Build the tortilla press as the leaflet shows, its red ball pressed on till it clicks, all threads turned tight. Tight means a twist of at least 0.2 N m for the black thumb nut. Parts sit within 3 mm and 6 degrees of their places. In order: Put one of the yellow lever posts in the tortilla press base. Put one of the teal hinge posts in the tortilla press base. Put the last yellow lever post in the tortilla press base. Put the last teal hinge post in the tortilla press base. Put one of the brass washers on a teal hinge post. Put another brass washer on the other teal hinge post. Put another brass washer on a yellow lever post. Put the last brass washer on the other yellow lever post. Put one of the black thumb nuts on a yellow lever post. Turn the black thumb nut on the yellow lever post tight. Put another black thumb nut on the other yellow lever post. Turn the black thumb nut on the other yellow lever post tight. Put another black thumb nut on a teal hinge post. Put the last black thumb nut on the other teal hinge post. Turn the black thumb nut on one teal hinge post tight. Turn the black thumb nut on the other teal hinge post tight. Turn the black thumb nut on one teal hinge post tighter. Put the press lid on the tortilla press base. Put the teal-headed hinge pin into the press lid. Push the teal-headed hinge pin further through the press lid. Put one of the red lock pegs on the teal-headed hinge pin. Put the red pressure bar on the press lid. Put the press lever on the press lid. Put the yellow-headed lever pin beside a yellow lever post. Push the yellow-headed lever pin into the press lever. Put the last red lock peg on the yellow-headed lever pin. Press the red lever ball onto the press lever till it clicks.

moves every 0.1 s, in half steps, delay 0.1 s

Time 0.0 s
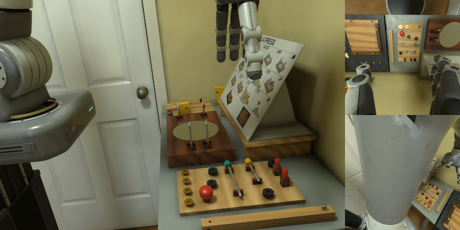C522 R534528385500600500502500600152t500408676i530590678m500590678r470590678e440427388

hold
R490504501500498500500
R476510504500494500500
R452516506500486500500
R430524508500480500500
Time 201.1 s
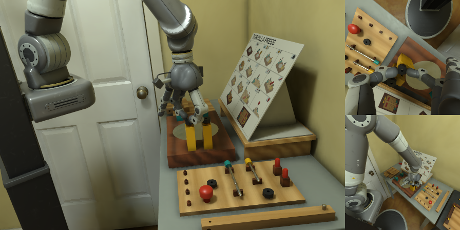C522 R504579435500600500464500593019t500477658i530611668m500520660r470610668e443434447

R502500500500610500500r500492505
R502500498500610500500i500497502r500492505
R502500498500610500500i500496502r500492504
R502502498500612500500i500496502r500492504
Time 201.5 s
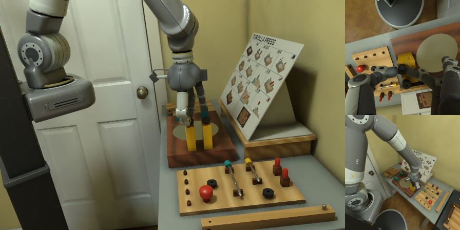C522 R505579435500600500536500593019t500477658i530606671m500520660r470602673e444434452

R502502496500612500500i500497501r500493503
R502500496500614500500i500497502r500496502
R502500496500614500500i500496502
R500500496500614500500
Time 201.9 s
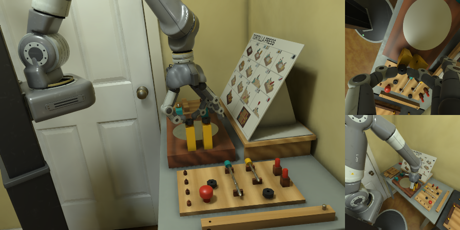C522 R505579435500600500597500523019t500477658i530601674m500520660r470595676e446435459

R500500496500614500500i500498501
R498500498500614502500t500503499i500498500m500494498
R498500500500614502500t500503499
R500500500498614500500i500498501
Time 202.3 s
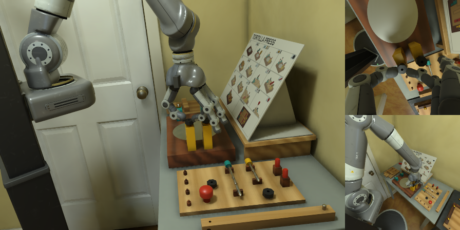C522 R505579435500600501579501439017t500478658i530597675m500518660r470595676e448436467

R500500500498612500500i500498501e512512547
R500502500500612500500
R500502500500614500500t500504498m500494498
R500502500498614500500
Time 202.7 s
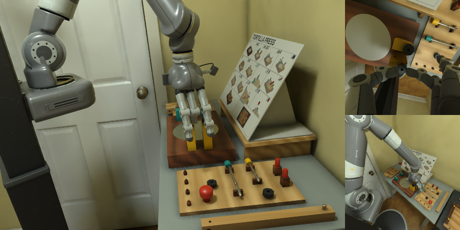C522 R505579435500600501515501401017t500478658i530595676m500518660r470595676e450438474

R500502500498612500500
R500502500500612500500
R500502498500614500500
R500502498498614500500
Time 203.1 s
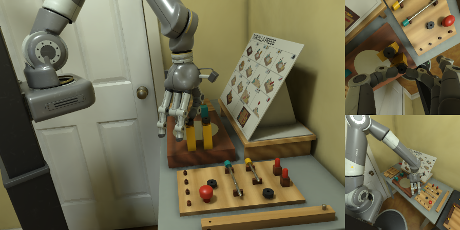C522 R504579435500600501425500433017t500477658i530595676m500518660r470595676e454445488

R500502498498612500500
R500502498500612500500
R500500498500592500500
R500500498500546500500
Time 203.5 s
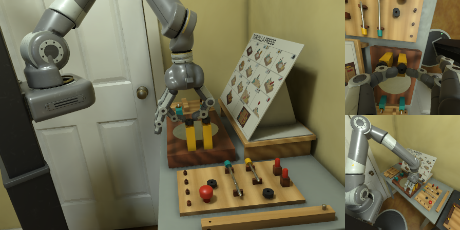C522 R504579435500600500400500508017t500478658i530595676m500518660r470595676e457454501

hold
R500502496500500502500
hold
hold
